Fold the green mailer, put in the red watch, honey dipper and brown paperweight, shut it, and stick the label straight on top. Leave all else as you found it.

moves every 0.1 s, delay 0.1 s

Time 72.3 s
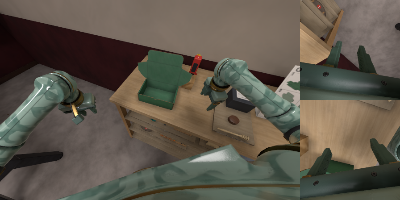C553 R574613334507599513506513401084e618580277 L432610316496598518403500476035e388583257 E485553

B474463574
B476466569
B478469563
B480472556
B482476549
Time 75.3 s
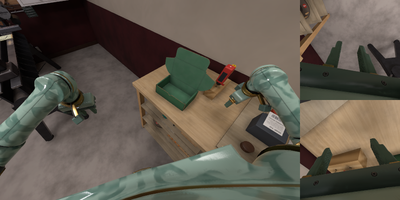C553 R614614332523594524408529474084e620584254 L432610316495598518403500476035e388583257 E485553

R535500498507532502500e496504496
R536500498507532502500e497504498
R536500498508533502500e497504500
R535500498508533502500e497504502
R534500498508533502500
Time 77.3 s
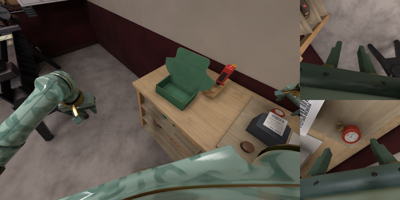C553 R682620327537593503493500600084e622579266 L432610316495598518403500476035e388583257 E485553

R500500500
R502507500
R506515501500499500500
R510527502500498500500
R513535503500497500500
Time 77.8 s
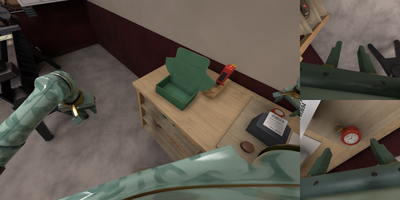C553 R684624327537593503492500600084e622579266 L432610316495598518403500476035e388583257 E485553

R513534502
R511527501
R507518500
R505511500500499499500
hold
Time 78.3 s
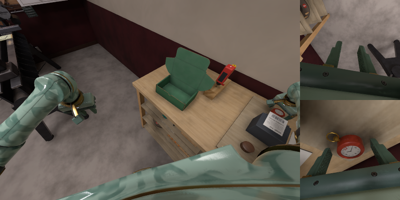C553 R689639328537593503490500599084e621578272 L432610316495598518403500476035e388583257 E485553

hold
hold
R500500500501500500466
hold
hold
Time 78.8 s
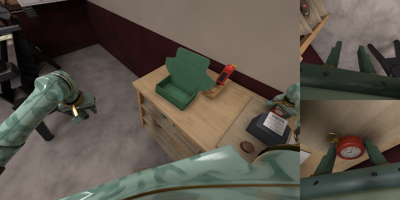C553 R690639328538593504489500599057e621578273 L432610316495598518403500476035e388583257 E485553

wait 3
R499493500500500500490
R499485500
R497471499
R493459498
R487453498
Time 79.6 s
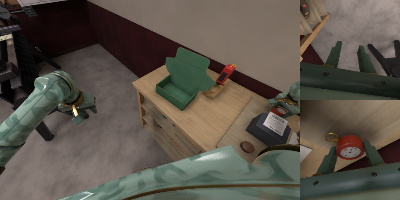C553 R689633328538592504489500599057e621577270 L432610316495598518403500476035e388583257 E485553

R480455499499499501500
R465467502499495501500
R450481504499492501500e492518485
R438492504499490501500e489522484
R434495505499488502500
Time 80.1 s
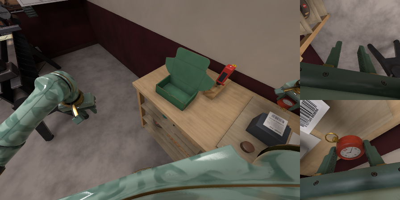C553 R675615329537593507482500598057e621581263 L432610316495598518403500476035e388583257 E485553

R432497505499488502500
R432497506499488502500
R431498506499488502500
R431498506500488502500
R431497505500488502500e509489500
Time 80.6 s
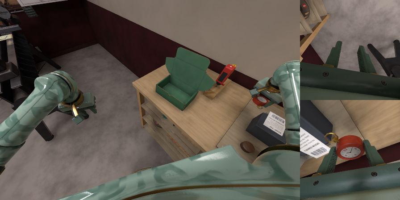C553 R641612332534593513462501593057e615590259 L432610316495598518403500476035e388583257 E485553

R432497505499488502500e517478505
R432498505499488502500e520470514
R431498505499488503500e513474523
R431497504499487502500e504481531
R431496505499487502500
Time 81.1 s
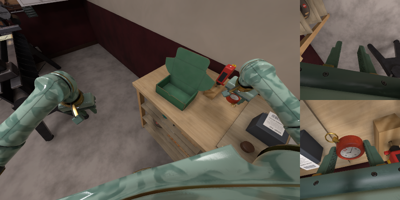C553 R606611336530594519444501583057e622580264 L432610316495598518403500476035e388583257 E485553

R431497506500488502500e490488543
R433498509500488503500e483493544
R441502519499488502500e473503543
R449506532499488502500e464513539
R457510546500487501500e455523534
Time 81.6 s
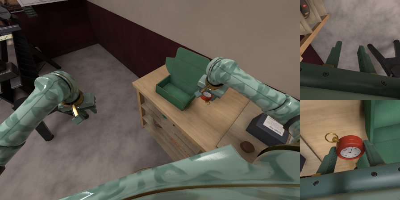C553 R573611342524594523428501569057e615576285 L432610316495598518403500476035e388583257 E485553

R463514553500487501500e449528527
R468520551500489501500
R474525544501491501500
R484536528501494501500
R492545513501496500500e483518492
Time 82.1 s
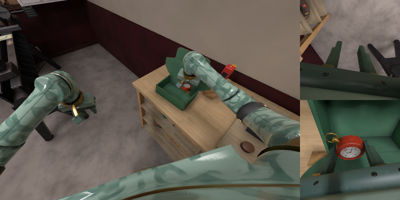C553 R556620366517595525416501554057e592587299 L432610316495598518403500476035e388583257 E485553

R498546503e491517488
R499538500
R499526500
R499516499501500500512
hold
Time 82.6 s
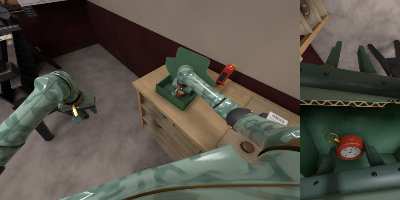C553 R554640369516595526414501551057e586594296 L432610316495598518403500476035e388583257 E485553

R501501500
hold
R500500500
hold
hold
R500489500
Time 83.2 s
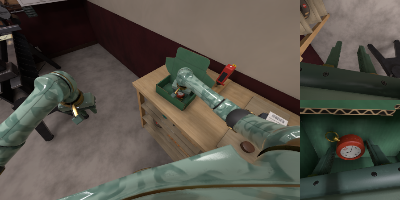C553 R554642369517595527414500551069e586594295 L432610316495598518403500476035e388583257 E485553

R500477500
R501461500
R501453497499500500500
R502455486498501501500
R502465473496503502500
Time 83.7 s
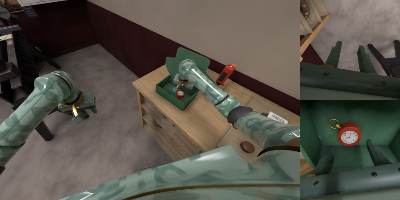C553 R554628369516595527414500551069e587591297 L432610316495598518403500476035e388583257 E485553

R504477459494504504500e530484496
R507485449492505505500e542475493
R514490445492506504500e546473487
R519490446494506503500e543474481
R526489450496506502500e543473474
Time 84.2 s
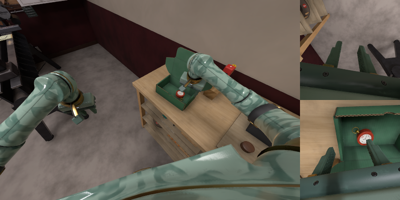C553 R557615349512598518418499557069e603583294 L432610316495598518403500476035e388583257 E485553

R531489455497506501500e542470471
R528491464498504500500e534472474
R520494474498503500500
R510497487
hold
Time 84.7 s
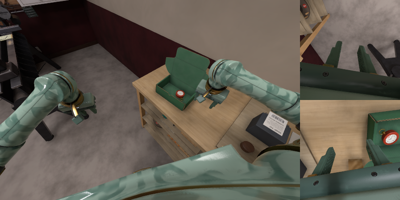C553 R569610328511598514423500563069e621570281 L432610316495598518403500476035e388583257 E485553

R501500499
hold
hold
hold
hold
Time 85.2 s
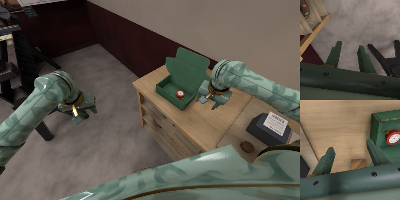C553 R570610327511599513423500564069e623568280 L432610316495598518403500476035e388583257 E485553

B501501498
B503504492
B507508482
B511513472
B515517463
B519521454
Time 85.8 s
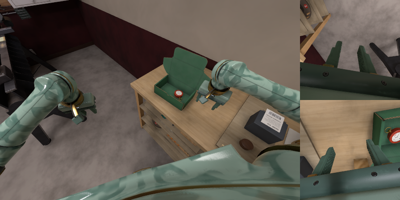C553 R570610327511599513423500564069e622568280 L432610316495598518403500476035e388583257 E485553

B522525445
B525528438
B528530432
B531532427
B532535422
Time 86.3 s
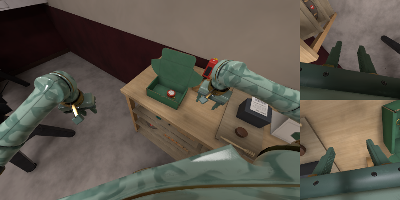C553 R570610327511599513423500564069e623568280 L432610316495598518403500476035e388583257 E485553

B534536418
B535537416
B536537415
B535537415
B535536417
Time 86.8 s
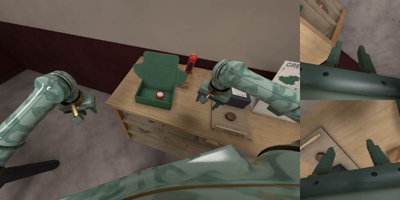C553 R570610327511599513423500564069e623568280 L432610316495598518403500476035e388583257 E485553

B534536419
B532535422
B530532427
B528530433
B525527440
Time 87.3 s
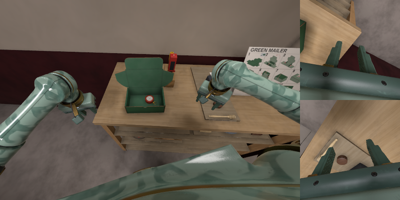C553 R570610327511598513423500564069e623568280 L433610316495598518403500476035e388583257 E485553

R500500500 B521524447
B518520455
B514516464
B510512474
B506508484
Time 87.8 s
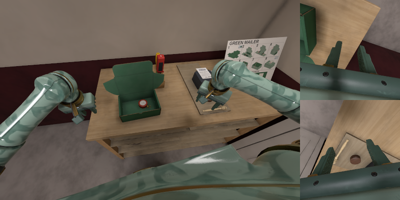C553 R570610327511599513423500564069e623568280 L432610316495598518403500476035e388583257 E485553

B503504493
hold
hold
R507502502500504501496
R515504505499509502486
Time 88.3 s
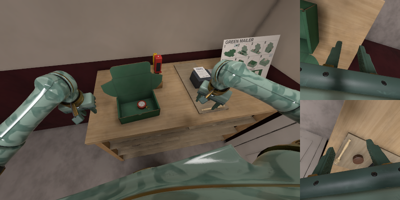C553 R570610327511599513423500564069e622568280 L432610316495598518403500476035e388583257 E485553

R527507509498517503500
R536509513497523504488e510489487
R541511516497526504500e509491487
R542511516497526505490e507493488
R542511516498526505500e505495490
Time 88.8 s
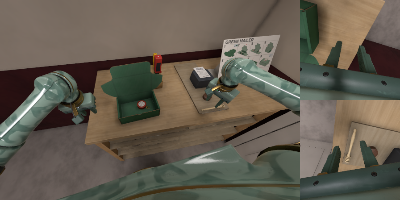C553 R584614332508599506447499585043e627564274 L432610316495598518403500476035e388583257 E485553

R540510515498525504495e503498494
R531508511498520503500e501501497
R520505508499514502500
R510503504
R503501501500502500500
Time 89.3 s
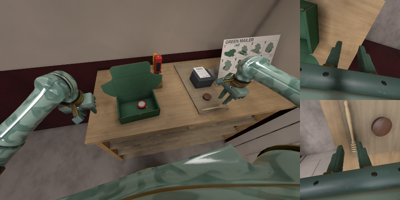C553 R601619339502600500483500598028e628563271 L432610316495598518403500476035e388583257 E485553

hold
hold
R500507500
R500517501
R500529501
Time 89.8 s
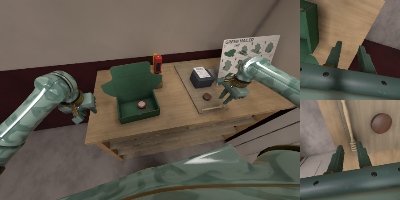C553 R602620339502600500484500599028e628564272 L432610316495598518403500476035e388583257 E485553

R500537502e488529498
R500537501e487529497
R500530501e489523497
R500520500
R500512500
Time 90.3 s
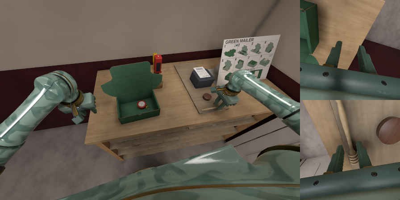C553 R603637340501600500484500599028e622576271 L432610316495598518403500476035e388582257 E485553

R500505500
hold
hold
R500499499500500499472
hold
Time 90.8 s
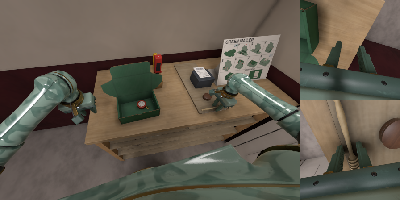C553 R603640340501600500484500599028e621578271 L432610316495598518403500476035e388582257 E485553

hold
R500500500
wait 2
R500493500
R500484500
R500470500
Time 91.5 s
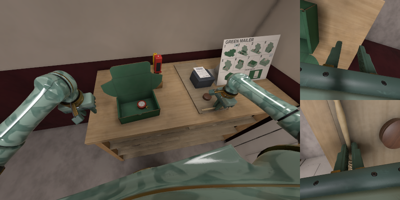C553 R603639340502600500484500599009e622577271 L432610316495598518403500476035e388582257 E485553

R498459499500498501500
R489460498500492501500e509477505
R479469497500484500500e502488507
R468481497500475500500e496500510
R461490497500469501500e491509513
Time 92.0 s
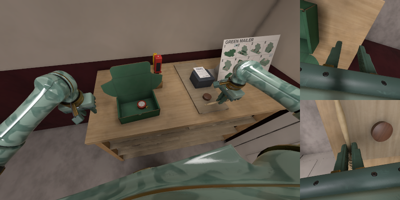C553 R598622340502600501473500596009e626567273 L432610316495598518403500476035e388583257 E485553

R457496496499467501500e487515514
R457496496500467500500e484516516
R456495496500467500500e483516517
R456495496500467501500e481516518
R457495496500467501500e479515518
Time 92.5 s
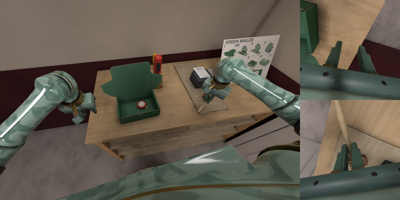C553 R577619338502600502425500566009e619574280 L432610316495598518403500476035e388583257 E485553

R457496496500467501500e477515519
R457496496500467500500e476514520
R457496496500467500500e474512520
R457495496500467500500e473511520
R457495495500467501500e474506521
